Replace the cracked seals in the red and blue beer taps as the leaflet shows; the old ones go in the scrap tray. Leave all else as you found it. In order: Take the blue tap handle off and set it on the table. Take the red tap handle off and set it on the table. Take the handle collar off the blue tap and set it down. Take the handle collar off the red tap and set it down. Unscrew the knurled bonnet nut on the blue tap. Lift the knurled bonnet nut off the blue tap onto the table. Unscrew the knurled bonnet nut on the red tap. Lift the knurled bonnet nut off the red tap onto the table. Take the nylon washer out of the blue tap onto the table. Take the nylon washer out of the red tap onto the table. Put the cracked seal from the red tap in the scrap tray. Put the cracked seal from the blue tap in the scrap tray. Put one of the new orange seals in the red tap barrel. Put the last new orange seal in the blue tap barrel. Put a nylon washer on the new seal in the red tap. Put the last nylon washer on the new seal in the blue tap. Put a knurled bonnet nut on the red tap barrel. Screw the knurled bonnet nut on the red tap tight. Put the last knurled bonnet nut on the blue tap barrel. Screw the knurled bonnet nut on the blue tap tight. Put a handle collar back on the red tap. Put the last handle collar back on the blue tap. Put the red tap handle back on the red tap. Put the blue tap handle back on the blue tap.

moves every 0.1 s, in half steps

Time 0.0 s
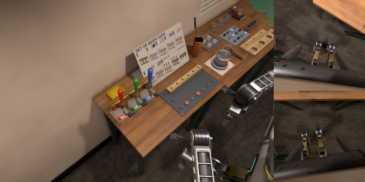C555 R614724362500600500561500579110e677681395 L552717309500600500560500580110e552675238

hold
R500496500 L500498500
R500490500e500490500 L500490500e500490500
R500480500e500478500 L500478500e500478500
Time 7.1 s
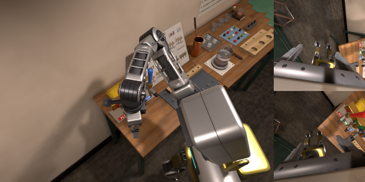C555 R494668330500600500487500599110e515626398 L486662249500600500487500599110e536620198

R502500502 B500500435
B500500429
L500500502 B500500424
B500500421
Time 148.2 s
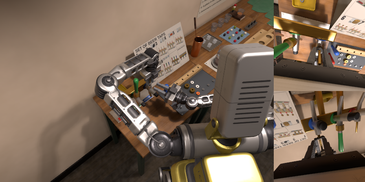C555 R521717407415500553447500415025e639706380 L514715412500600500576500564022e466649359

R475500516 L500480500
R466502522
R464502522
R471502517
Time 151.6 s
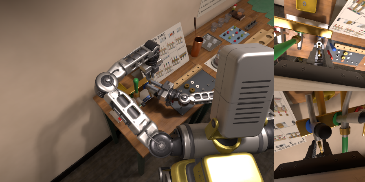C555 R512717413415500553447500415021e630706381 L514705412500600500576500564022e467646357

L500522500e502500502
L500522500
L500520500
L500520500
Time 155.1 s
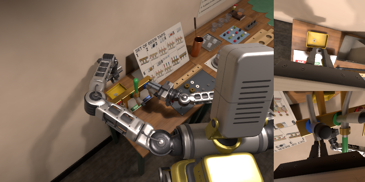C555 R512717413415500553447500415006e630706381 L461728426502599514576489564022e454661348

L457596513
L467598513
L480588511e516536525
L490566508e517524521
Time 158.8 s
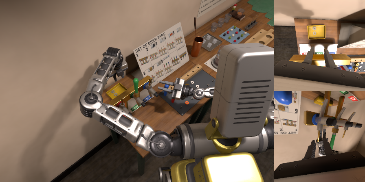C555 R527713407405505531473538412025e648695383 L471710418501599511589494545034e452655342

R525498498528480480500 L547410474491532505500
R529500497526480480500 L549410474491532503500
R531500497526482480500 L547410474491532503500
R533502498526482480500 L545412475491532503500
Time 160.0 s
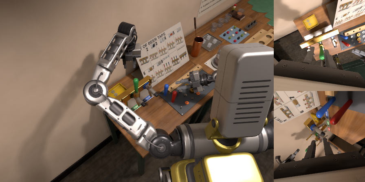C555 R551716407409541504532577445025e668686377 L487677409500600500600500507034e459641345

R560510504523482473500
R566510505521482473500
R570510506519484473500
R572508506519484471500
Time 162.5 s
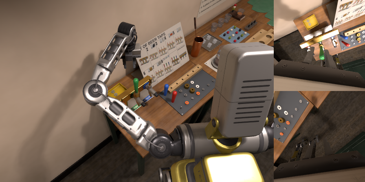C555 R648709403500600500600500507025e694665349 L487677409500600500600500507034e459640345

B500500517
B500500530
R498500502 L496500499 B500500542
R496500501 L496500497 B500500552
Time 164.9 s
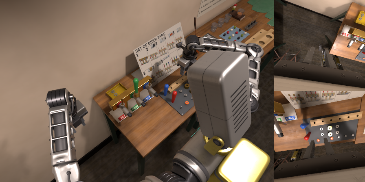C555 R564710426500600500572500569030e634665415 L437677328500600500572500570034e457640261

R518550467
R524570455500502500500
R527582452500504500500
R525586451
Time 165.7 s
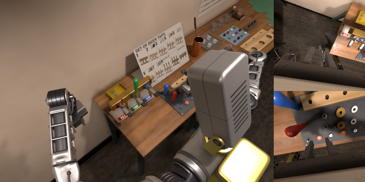C555 R573744408500600500576500566039e643673411 L437677328500600500572500570034e457640261

R508570477
R504548489500502500500
R501526496
R500508500
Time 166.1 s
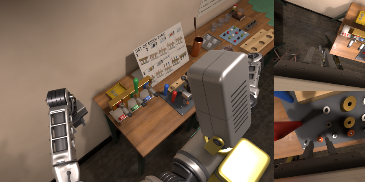C555 R574755404500600500577500564039e641676412 L437677328500600500572500570034e457640261

hold
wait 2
R500500500
R500506500
R502516500
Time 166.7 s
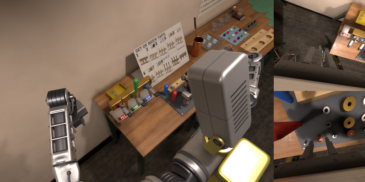C555 R574755404500600500577500564039e641676412 L437677328500600500572500570034e457640261

R504522501e493500503
R502520500
R500514500
hold
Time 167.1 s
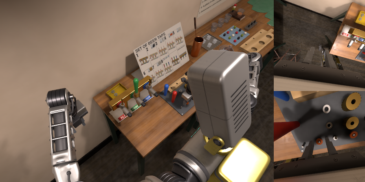C555 R574760404500600500577500564039e640677412 L437677328500600500572500570034e457640261

hold
hold
R500500500500500500460
hold
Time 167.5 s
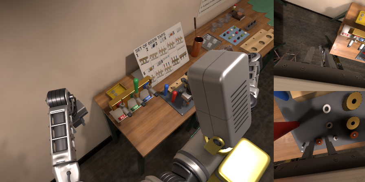C555 R574760404500600500577500564023e640677412 L437677328500600500572500570034e457640261

hold
hold
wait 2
R500492500
R498478500
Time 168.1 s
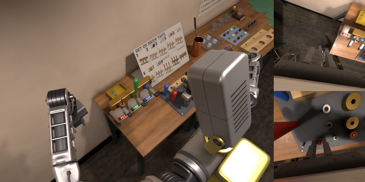C555 R574759404500600500577500564021e640677412 L437677328500600500572500570034e457640261

R489458494
R471440483
R452430471
R437428465
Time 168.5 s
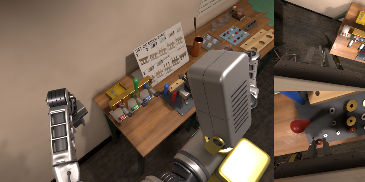C555 R567746400500600500577500564021e637675414 L437677328500600500572500570034e457640261

R427432463e419482533
R421436464
R421438466
R419438466
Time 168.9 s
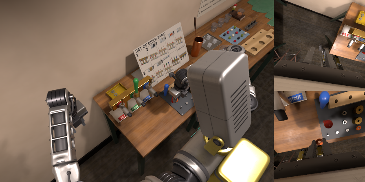C555 R550732393500600500577500564021e618671420 L437677328500600500572500570034e457640261

R416440469
R414442471
R411444473
R411444475
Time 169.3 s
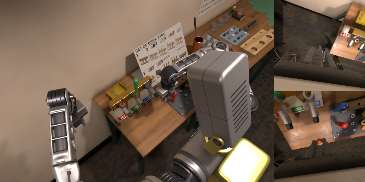C555 R531719386500600500577500564021e597666421 L437677328500600500572500570034e457640261

R410446478
R410448480
R408450482e414468467
R405452484e417468461
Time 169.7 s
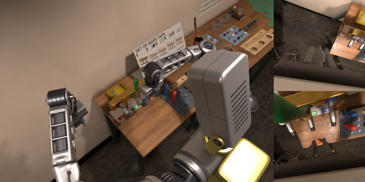C555 R511708382501600500577500564021e577660416 L437677328500600500572500570034e457640261

R403454487
R402458489
R400464491
R397470495
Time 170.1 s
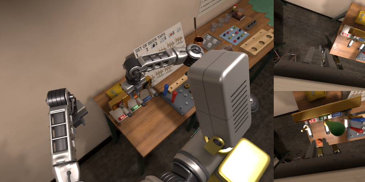C555 R490699380501600499577500564021e560655405 L437677328500600500572500570034e457640261

R405484498
R423504501
R449522503
R475534504
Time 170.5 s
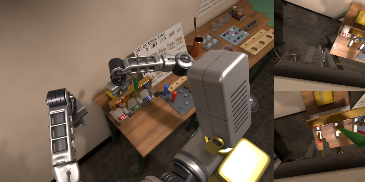C555 R476700380500600500577500564021e546655391 L437677328500600500572500570034e457640261

R491532503
R500518502
hold
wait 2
R502502502
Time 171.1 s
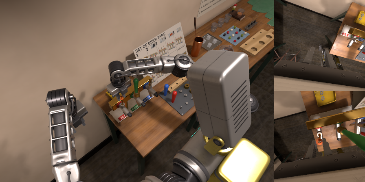C555 R475704380500600500577500564021e546657391 L437677328500600500572500570034e457640261

R502504502
R502510502
R500516500
R500524500
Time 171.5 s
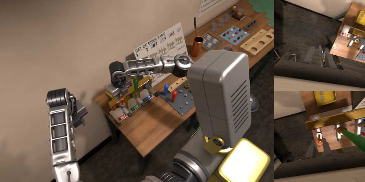C555 R475706380500600500577500564021e546658392 L437677328500600500572500570034e457640261

R500530500
R500538500
R498544500
R500546500
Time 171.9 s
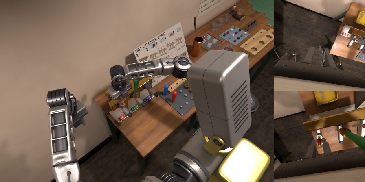C555 R475712380500600500577500564021e546661393 L437677328500600500572500570034e457640261

R500546500
R500538500
R500530500
R500526500
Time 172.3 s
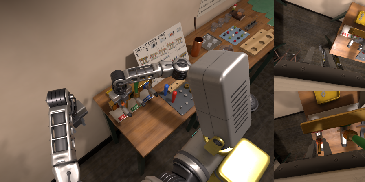C555 R475719380500600500577500564021e546665393 L437677328500600500572500570034e457640261

R500522500
R500522500
R500520500
R500514500
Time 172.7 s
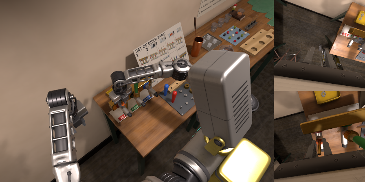C555 R475720380499600500577500564021e546665393 L437677327500600500572500570034e457640261

R500506500
R500504500
hold
hold
R500512500
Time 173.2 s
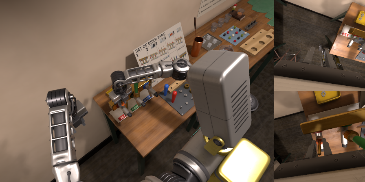C555 R475720380500600500577500564021e546665393 L437677328500600500572500570034e457640261

R500518500
R500526500
R500532500
hold
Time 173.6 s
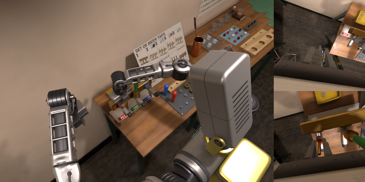C555 R475720380499600501577500564021e546665393 L437677327500600500572500570034e457640261

hold
R500526500
R500518500
R500512500
R500506500
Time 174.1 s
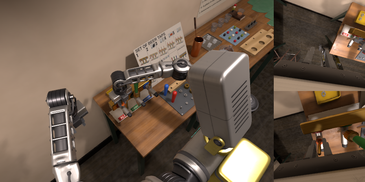C555 R475720380499600500577500564021e546665393 L437677327500600500572500570034e457640261

R500504500
hold
hold
R500504500500500498518
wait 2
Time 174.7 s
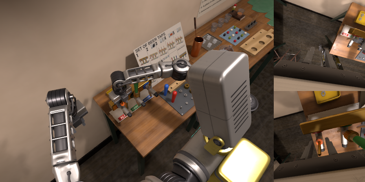C555 R475720380500600500577500564039e546665393 L437677328500600500572500570034e457640261

hold
R500494500
R500482500
R511478496
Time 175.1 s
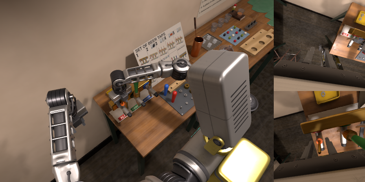C555 R475719380501600500577500564039e546665393 L437677328500600500572500570034e457640261

R531486485
R559494478
R586500474
R603504481
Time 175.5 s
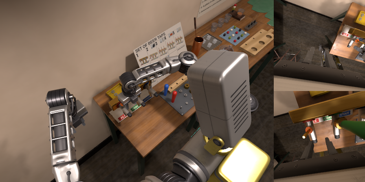C555 R490717375500600500577500564039e554663402 L437677328500600500572500570034e457640261

R609508490
R609512503
R609518513
R608522523e590502544
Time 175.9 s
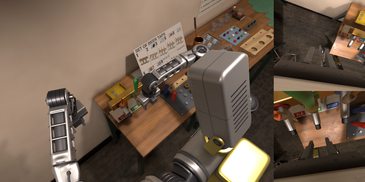C555 R513720376500600500577500564039e572664414 L437677328500600500572500570034e457640261

R604522530
R601524536
R600526542
R598528545
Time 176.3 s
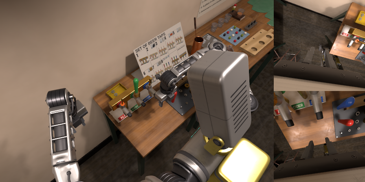C555 R535725384500600500577500564039e594666421 L437677328500600500572500570034e457640261

R595530549500500500500
R592532552
R592532554
R590534556
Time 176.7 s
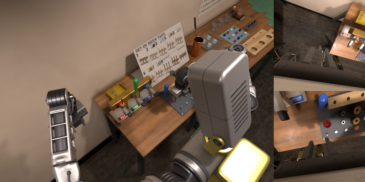C555 R555732395499600500577500564039e620670420 L437677328500600500572500570034e457640261

R587534558
R586536557
R583538559
R583540559
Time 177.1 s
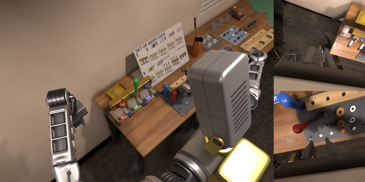C555 R573740408500600500577500564039e642672411 L437677328500600500572500570034e457640261

R583542559
R581546559
R578552554
R564550543
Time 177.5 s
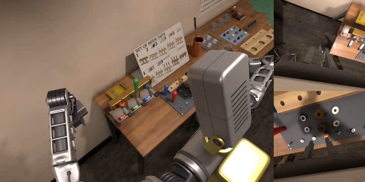C555 R591750419500600500577500564039e656671401 L437677328500600500572500570034e457640261

R542544528
R520530514
R507512505
R502502500
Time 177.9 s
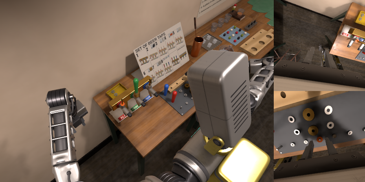C555 R595755422500600500577500564039e657671400 L437677328500600500572500570034e457640261

hold
hold
R500510500
R500522500
R502524500
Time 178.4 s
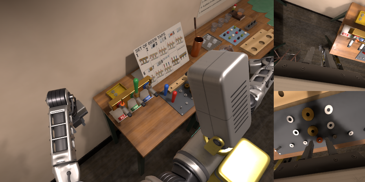C555 R595757422500600500577500564039e657672400 L437677328500600500572500570034e457640261

R500520500
hold
hold
R500500500
hold
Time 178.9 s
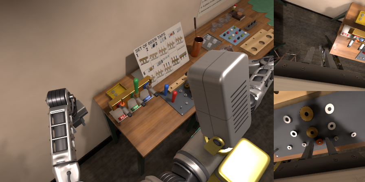C555 R595760422500600500577500564039e656672401 L437677328500600500572500570034e457640261

R500500500500500500460
hold
hold
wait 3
R500498500
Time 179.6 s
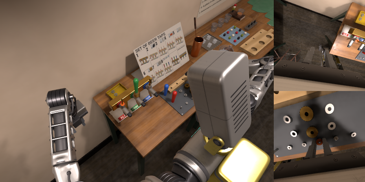C555 R595760422500600500577500564021e656672401 L437677328500600500572500570034e457640261

R500484500
R496464499
R476442496
R453426492
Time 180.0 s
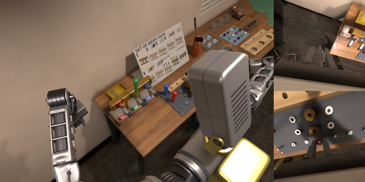C555 R594755422500600500577500564021e657671400 L437677328500600500572500570034e457640261

R433420488
R425422487
R421424488e442492545 Le500500500
R419426490
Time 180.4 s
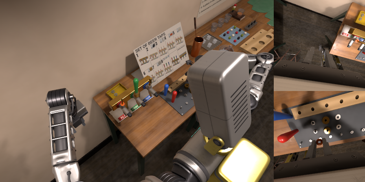C555 R578736419500600500577500564021e648671407 L437677328500600500572500570034e457640261

R417426490
R417428488
R417428490
R416428492
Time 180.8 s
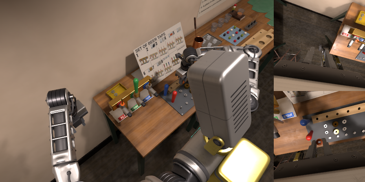C555 R560720417500600500577500564021e632667416 L437677328500600500572500570034e457640261

R415430489e413466524
R413434489e410462517
R408438490
R404444490
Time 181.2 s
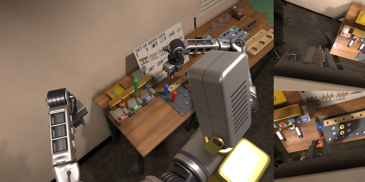C555 R541705415500600500577500564021e612659420 L437677328500600500572500570034e457640261

R400454489
R398468489
R407490488
R422512491
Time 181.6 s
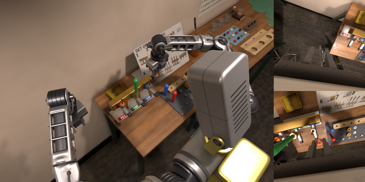C555 R520698413500600500577500564021e590655419 L437677328500600500572500570034e457640261

R456528496
R484532499
R498522502
hold
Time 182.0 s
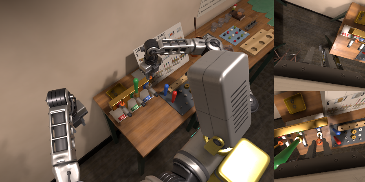C555 R514704412500600500577500564021e585657418 L437677328500600500572500570034e457640261

R500502500
hold
hold
R500502498
R500504498
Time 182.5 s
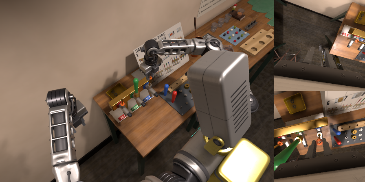C555 R513704412500600500577500564021e585658418 L437677328500600500572500570034e457640261

R500510500
R500516500
R500524500
R500530500
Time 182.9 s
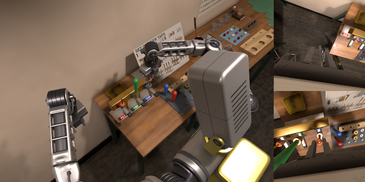C555 R513707412500600500577500564021e585659418 L437677328500600500572500570034e457640261

R502540500
R502546502
R500546502e498516502
R500544500e498514502
